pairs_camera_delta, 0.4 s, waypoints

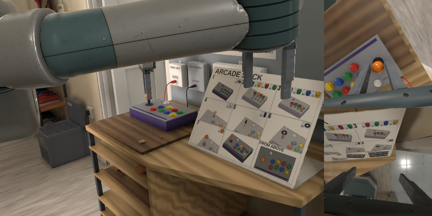R 267 -51 818, 8 95 31, 41 25 -88, 128. L -63 -58 1459, 8 95 30, -20 -28 94, 44. Base. Camera 496, -8 -95 -31

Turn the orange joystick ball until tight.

R: position x=+0 y=+0 z=+0 | L: position x=-1 y=-12 z=-4 rotation rx=-0.1 ry=+0.3 rz=+0.2 grip=+5 | base forward=+0 left=+0 turn_left=+0.0
